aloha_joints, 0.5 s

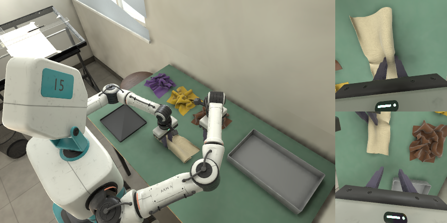R joints 102 28 -95 66 -80 96 -53, 574 -202 152, 0 0 -100, 100 0 0, 56. L joints 82 9 -87 84 81 -91 -15, 454 -14 17, 0 0 -100, -100 -1 0, 26. Torso joints 274. Base. Camera 82 -532 1025, 40 52 -76, 74 -67 -7
[1.425, 0.155, -1.519, 1.467, 1.420, -1.588, -0.254, 0.20, 1.787, 0.492, -1.650, 1.147, -1.401, 1.670, -0.919, 0.43, 0.274, 0.000, 0.000, 0.000]

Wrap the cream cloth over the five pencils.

[1.450, 0.169, -1.503, 1.513, 1.416, -1.603, -0.226, 0.18, 1.796, 0.486, -1.646, 1.141, -1.397, 1.680, -0.919, 0.43, 0.274, 0.000, 0.000, 0.000]
